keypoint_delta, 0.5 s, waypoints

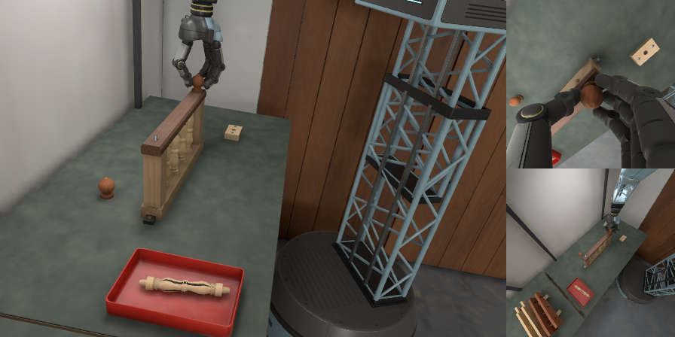R -119 336 1096, 0 100 0, 84 0 54, 31, tips 0 -26 176, 30 15 176, 0 28 179, -30 16 176. Camera 571, 6 49 87, 99 -13 0

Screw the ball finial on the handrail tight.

R501499502493500505509500495t500499500i500502500m500502500r500502500
